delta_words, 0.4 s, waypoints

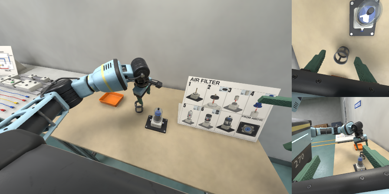R 297 183 127, -94 7 32, 31 -9 94, 110. L -7 389 427, 8 97 22, -52 23 -82, 74. Base. Head 15 42. Camera 1409, 0 67 74, 100 0 0

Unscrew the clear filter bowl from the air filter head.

R right 0 L right 30 up 13 near 32 tipnear 2 cw 45 tipleft 10 B500500500 E499500
